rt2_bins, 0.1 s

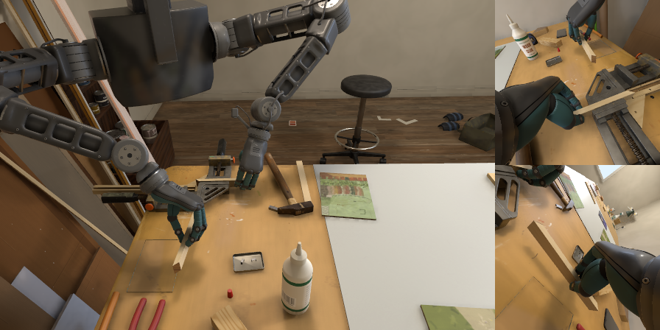R 551 -117 966, 36 -17 -92, 41 91 -1, 6, tips 16 33 124, 21 54 126, 4 53 124, -13 50 122. L 375 92 933, -28 -25 -93, -88 46 14, 7, tips 15 -37 124, 21 -58 126, 4 -60 125, -12 -60 121. Camera 1089 -215 1520, -75 35 -56, 45 89 -4

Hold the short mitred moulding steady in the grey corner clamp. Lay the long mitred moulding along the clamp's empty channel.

0 114 132 128 127 128 129 255 128 128 128 128 128 128 128 128 128 128 128 128 128 128 128 128 128 128 255 128 128 128 128 128 128 128 128 128 128 128 128
